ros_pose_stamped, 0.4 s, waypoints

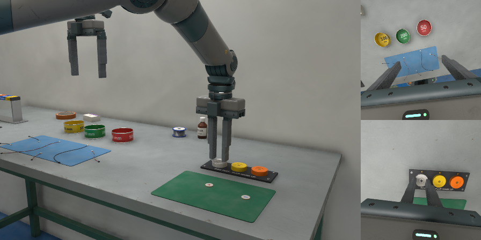R 674 -547 35, 0 0 -100, 0 -100 0, 28. L 595 -94 250, 0 0 -100, 0 -100 0, 128. Camera -103 -972 339, 79 57 -22, 59 -81 0
right_pose: {position: {x: 0.6739, y: -0.5469, z: 0.0354}, orientation: {x: 1.000, y: -0.002, z: 0.002, w: 0.002}}
right_gripper: {position: 0.0281}
left_pose: {position: {x: 0.5949, y: -0.0942, z: 0.2504}, orientation: {x: -1.000, y: 0.000, z: 0.001, w: 0.001}}
left_gripper: {position: 0.1280}

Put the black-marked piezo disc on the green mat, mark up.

right_pose: {position: {x: 0.6747, y: -0.5464, z: 0.0285}, orientation: {x: 1.000, y: -0.002, z: 0.003, w: 0.003}}
left_pose: {position: {x: 0.5949, y: -0.0941, z: 0.2503}, orientation: {x: -1.000, y: 0.000, z: 0.001, w: 0.001}}
